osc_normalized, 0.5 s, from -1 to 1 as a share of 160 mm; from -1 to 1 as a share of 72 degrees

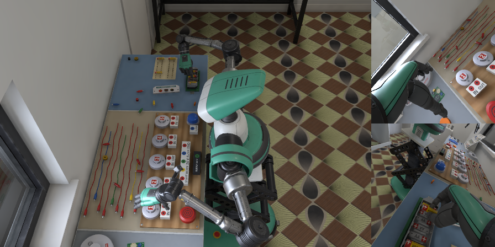R 249 -568 74, -23 6 -97, 2 100 5, 2, tips 15 34 124, 16 58 125, 7 45 63, -10 43 55, -22 42 51. L 359 375 245, 0 0 -100, -97 26 0, 96, tips 15 12 123, 21 -106 124, 4 -106 125, -13 -107 122, -28 -104 102. Base. Camera 144 1052 1563, 6 -64 -77, -100 -6 -4

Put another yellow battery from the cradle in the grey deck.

[-0.005, 0.012, -0.074, -0.007, 0.001, -0.023, 1.00, 0.000, 0.000, 0.000, 0.000, 0.000, 0.000, 0.000, 0.000, 0.000, 0.000, 0.000, 0.000, 0.000, 0.000, 0.000, 0.000, 0.000, 0.000, 0.000, 0.000, 0.000, -1.00, 0.000, 0.000, 0.000, 0.000, 0.000, 0.000, 0.000, 0.000, 0.000, 0.000, 0.000, 0.000, 0.000, 0.000, 0.000, 0.000, 0.000, 0.000]
